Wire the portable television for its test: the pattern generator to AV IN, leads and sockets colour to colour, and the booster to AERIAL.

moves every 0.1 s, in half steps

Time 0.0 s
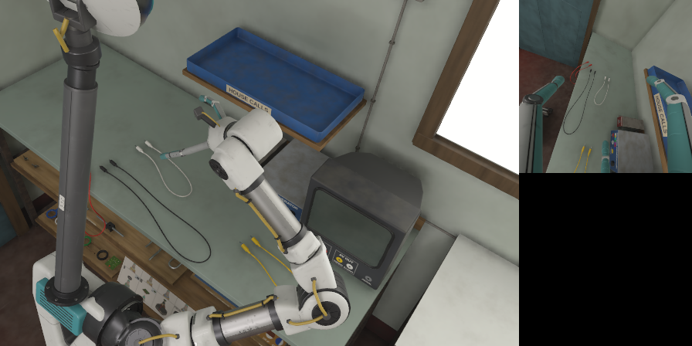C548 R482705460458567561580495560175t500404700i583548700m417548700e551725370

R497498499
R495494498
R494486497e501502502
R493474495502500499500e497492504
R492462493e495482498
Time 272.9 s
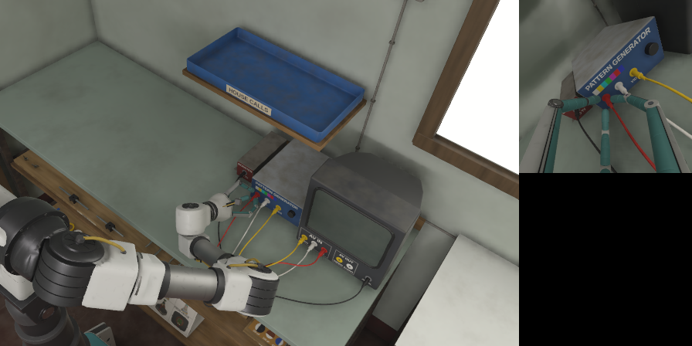C548 R519806502560545567496585447024t500481700i516509700m484509700e516739381

R479446482t500487500i511507500m489507500
R476428467i510506500
R468416456496500502500
R457410446494502506500m498501500e525458466
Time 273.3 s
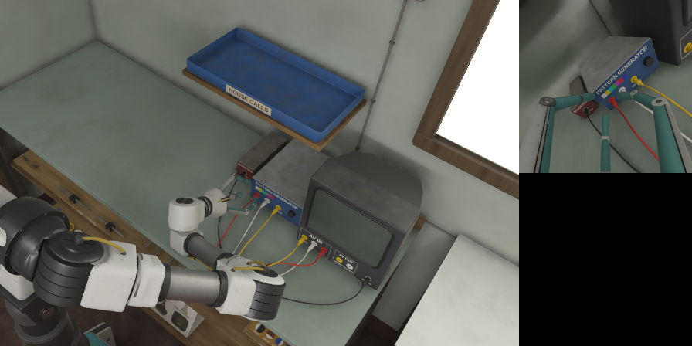C548 R514794495559546566495584446049t500469700i527516700m473515700e518735377

R446410441489502508500
R441416441488500511500
R443424444488500511500
R452438453489500508500
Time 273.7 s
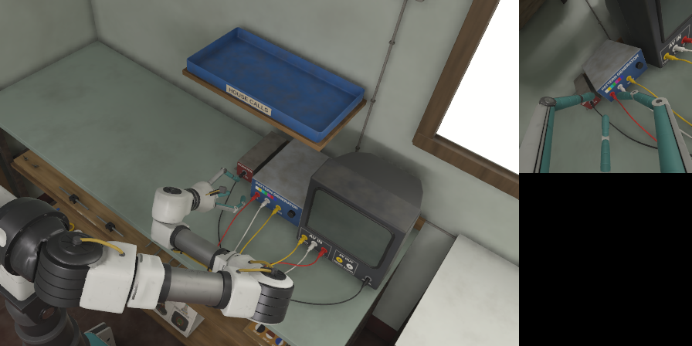C548 R505780485556554563490580440050t500469700i528516700m473516700e522728373

R463456465492500506500
R478474480495500503500
hold
R496494497
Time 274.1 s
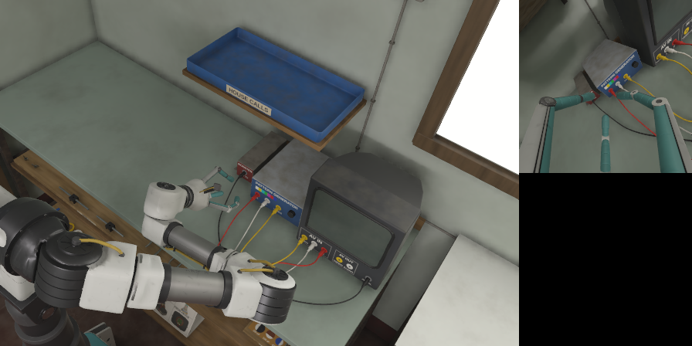C548 R501777481555557561488577438050t500469700i528516700m473516700e523726372

hold
hold
hold
hold
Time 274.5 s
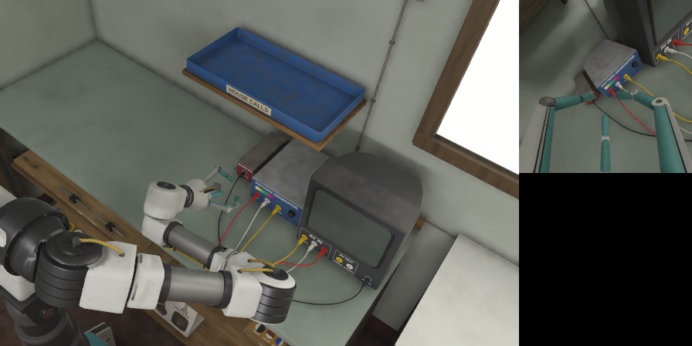C548 R501776481555557561488577438050t500469700i528516700m473516700e523726372

hold
hold
hold
hold
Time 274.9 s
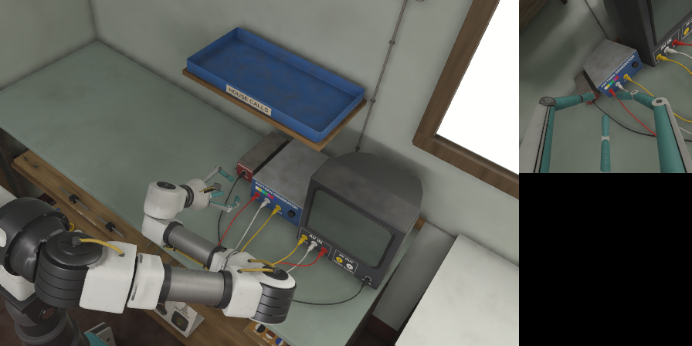C548 R501776481555557561488577438050t500469700i528516700m473516700e523726372

done
